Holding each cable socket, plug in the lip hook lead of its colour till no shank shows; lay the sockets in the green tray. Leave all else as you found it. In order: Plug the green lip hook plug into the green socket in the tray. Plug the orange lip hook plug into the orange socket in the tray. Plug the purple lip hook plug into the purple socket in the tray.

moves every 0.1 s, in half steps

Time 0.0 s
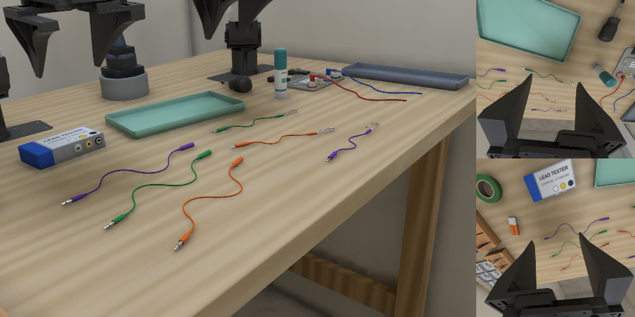C523 R444535395499600502573500569075 L492535455500600501573499569075

R500500500500500500460 L500500500500500500460
R503502500501496499460 L499502499499496501460
R507504502501492499460 L499504496497492503460
R515506505504480496472 L498506489497482506477
R524510505507470493500 L498510483495472510500
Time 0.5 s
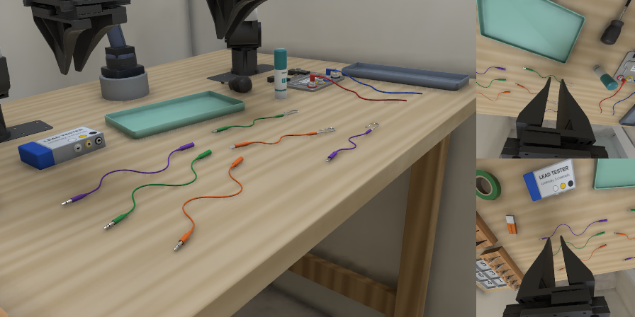C523 R446535396500600503568498573017 L492535454498600500568502573017

R534514507509460492500 L499512476493462512500
R539516507509456489500 L498518474492456515500
R542518507510454488500 L498520472492454515500
R542518507510454488500 L498520472492454518500
R541518506509452486500 L498522472492454518500
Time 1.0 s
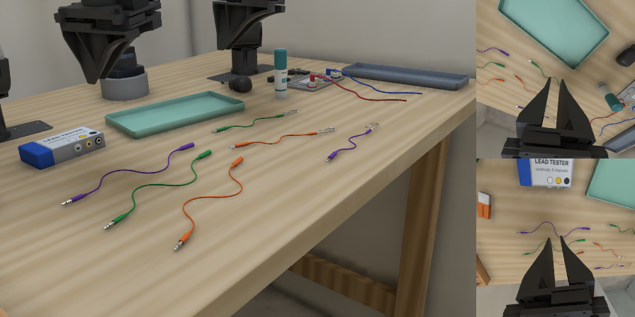C523 R453539397506599511540487591017 L492540448488599493541512590017

R541518506509452486500 L497522473492454518500
R542518507508452485500 L495524472495454518500
R542520507509454483500 L495526469497454520500
R542522507509454483500 L497528467495454521500
R542522507508454482500 L500528467495454521500
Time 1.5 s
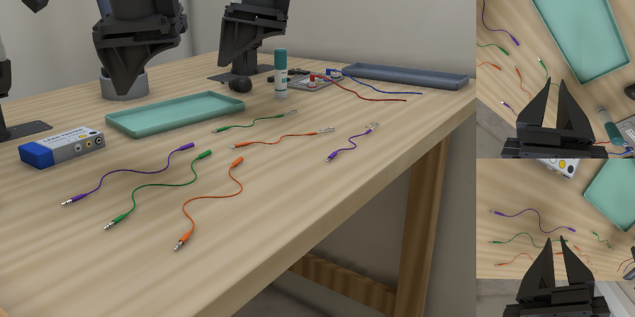C523 R462543399511597521506479598017 L491546442478596483507518598017

R542522507506452483500 L498528469496454523500
R544520509506452480500 L498530469498454524500
R544522509506454480500 L498532469498456524500
R542524507506454480500 L498532469499456525500
R542528507505454479500 L498534469499458525500
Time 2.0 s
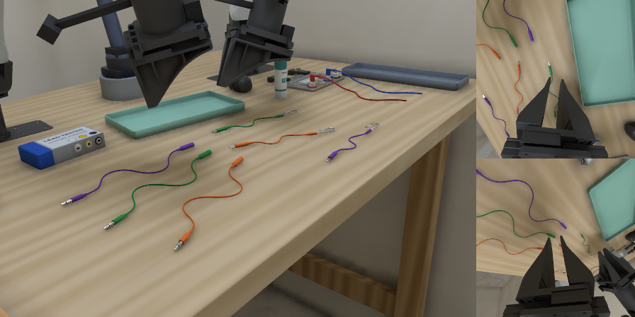C523 R469547400516595529473476593017 L490552436470592474475518595017

R541528506505454479500 L498536469502458526500
R542528507506454478500 L498538472503462524500
R539530507506454478500 L498534477504468521500
R542530507505456476500 L498526486502478514500
R544528506504456475500 L499516493
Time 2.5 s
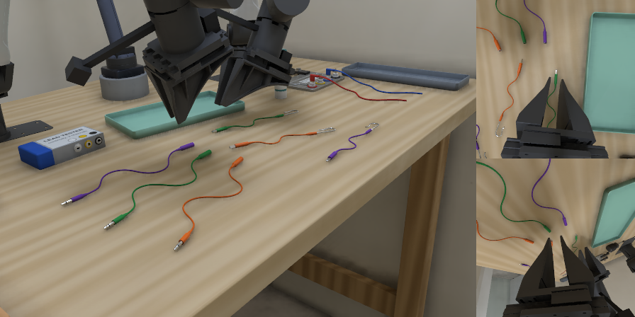C523 R478554401520590539437481576017 L490559430463587466448511585017

R542526507504458477500 L502508496501494504500
R538526508504462477500 L500504497500498503500
R529522508503470483500
R521516505502480487500
R514510503502488493500
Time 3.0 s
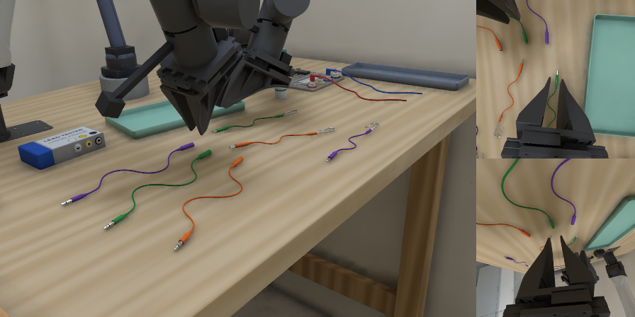C523 R484558403521587545420489559017 L490559430463586465447511584017

hold
hold
hold
R504516504 L500516503507498507500
R503530506501498499500 L500528503514498512500
R498546507 L501538504518498513500
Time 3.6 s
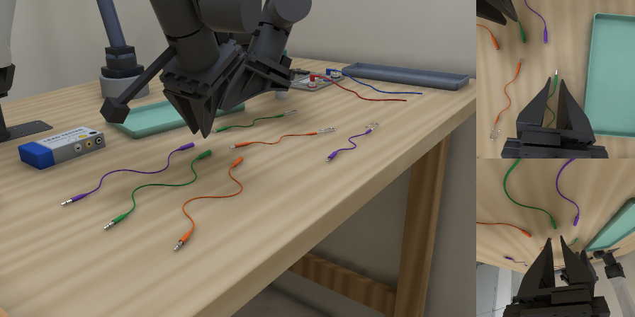C523 R485560403522586546419490558017 L490561430461586468447507584017

R497552508503496500500 L501540501517498512500
R498546507 L500534500511498509500
R500536506 L500528500
R498526504 L501522499
R498522504501500499496 L503520497
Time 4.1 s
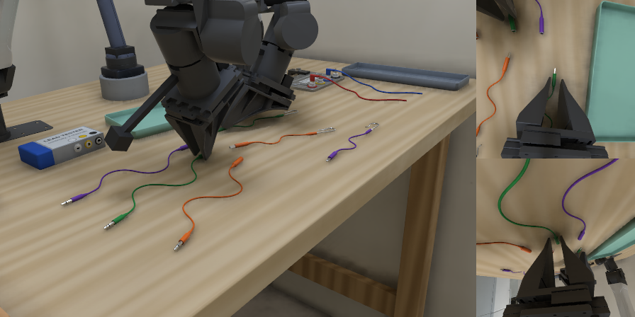C523 R485568403522586546419490557016 L490568430457586474446498584017

R498520507 L501518499
R495522510503498503500 L500516500
hold
R496520507503498503497 L504516502503498500483
R496520507
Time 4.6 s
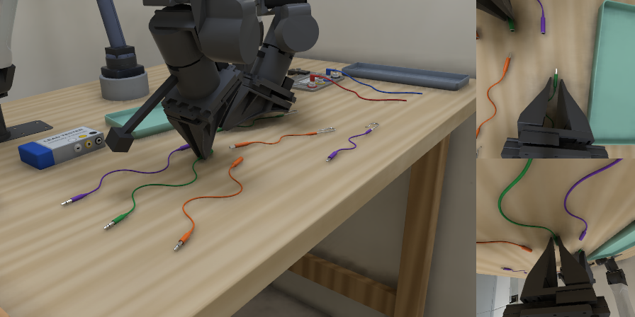C523 R485568403523586546418491557009 L490568430456586474446498584015

hold
hold
hold
hold
R494520508504498504491
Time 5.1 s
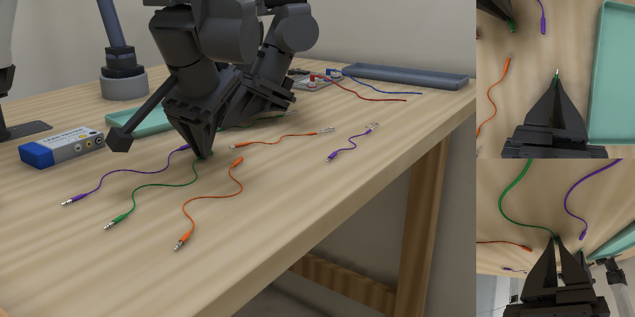C523 R485568403523586546418491557009 L490568430456586474446498584005

hold
R494520508
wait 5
R493512507 L500506503
R493502507501498504500 L500496503504500502500
R491488511497496503500 L504482504
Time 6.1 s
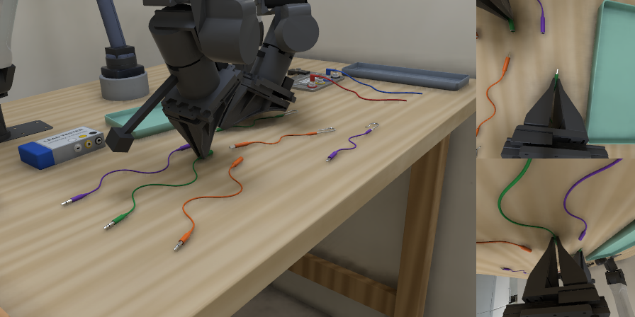C523 R485568403522586546418491557005 L490568430456586475446497584005

R491474511492494500500 L500466506504502504500
R488464511479488495500 L500458508505502509500
R487460512469482490500 L501458510505504511500
R484464515464478487500 L500462511508504514500
R484470515461476487500 L498466513507506516500
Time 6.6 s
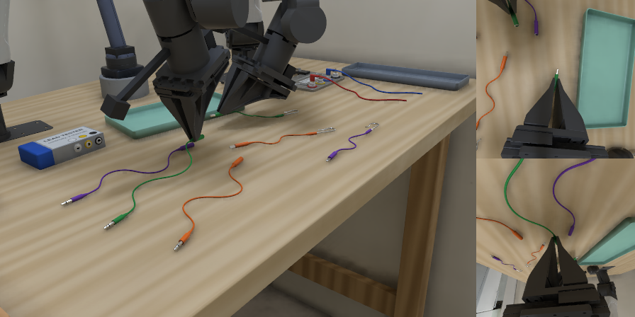C523 R482561406522592533412504548005 L490561433450584481448488585005

R482476516459478486500 L497470514508506517500
R481478518458478484500 L497476517508506517500
R481478518458478482500 L495478518511504517500
R484476518458480479500 L494480517511504517500
R485474519460482477500 L494478514509504519500
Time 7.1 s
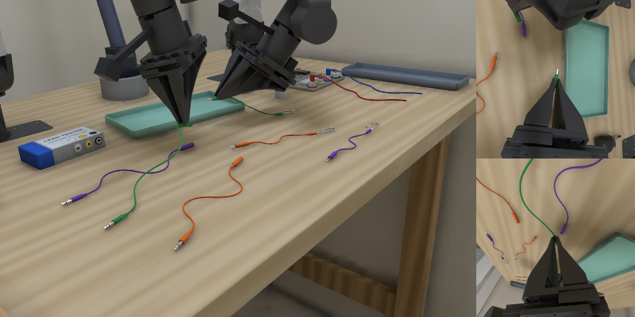C523 R478557410530595508408527529005 L489556437439578489454476585005

R487474521461482476500 L495480513509502519500
R485476522463482475500 L497480511509502519500
R484476524461484473500 L497482511509502519500
R482476525461486470500 L497482511506502519500
R485476525463486469500 L494482511506500519500
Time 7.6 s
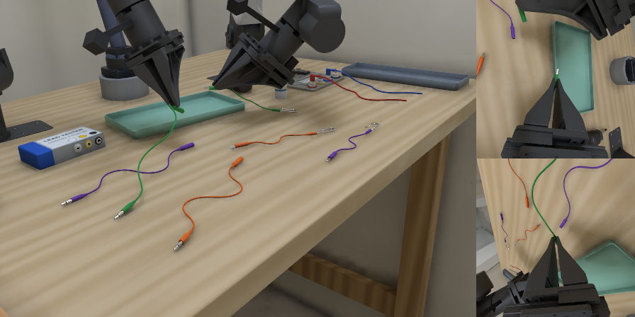C523 R475552414546588488412547510005 L488553439430571495459466584005

R485476528464488468500 L494482511508500520500
R486476529466490466500 L493482510508498520500
R486476532467492462500 L493484510508498520500
R488476534469494461500 L493486507506498519500
R489474535472494458500 L490488507506498519500
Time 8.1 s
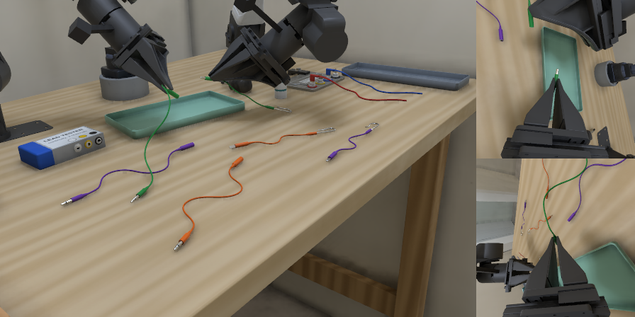C523 R472547422569566471429570489005 L486549442420560498464455582005

R489472538473496457500 L489490505506496519500
R487472539477498455500 L489488505508496520500
R489474543480500455500 L490490507508496520500
R487474545485504454500 L488494508508496520500
R487478545489506456500 L487494507508494517500
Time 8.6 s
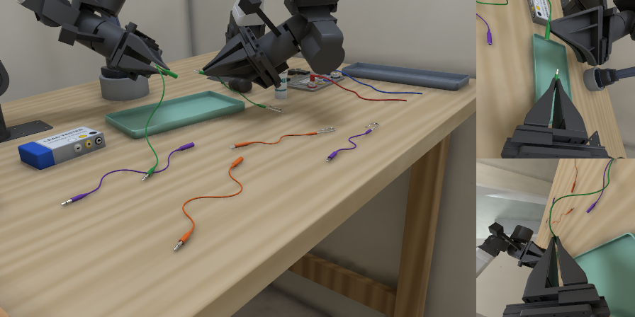C523 R470541430586535463455587478005 L483547443413549499469447579005

R487482539491506462500 L489494505507494516500
R489486532495504469500 L493496504507494513500
R492490521498502480500
L499500501503498506500
R500496506500500494500
